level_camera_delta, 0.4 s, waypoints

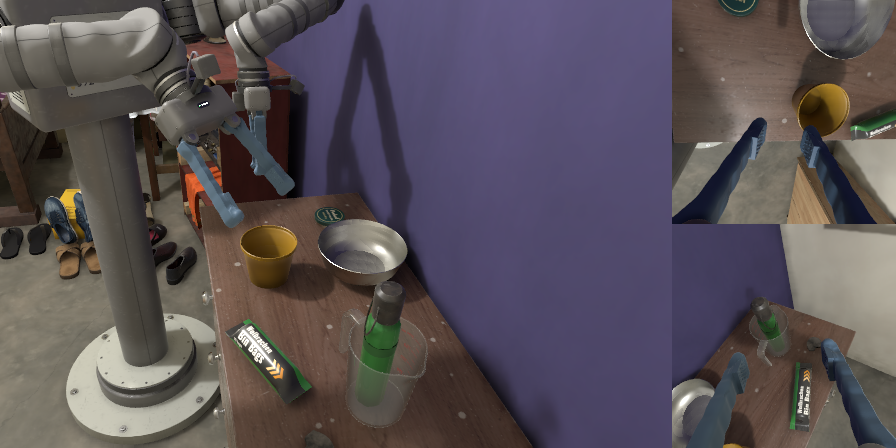R -78 332 541, 65 64 -41, -57 4 -82, 87. L -122 460 887, 10 97 -23, 26 -25 -93, 42. Camera 673, 5 56 83, 100 -9 0

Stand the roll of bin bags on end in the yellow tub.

R495674508512520519500 L499498502501500500500
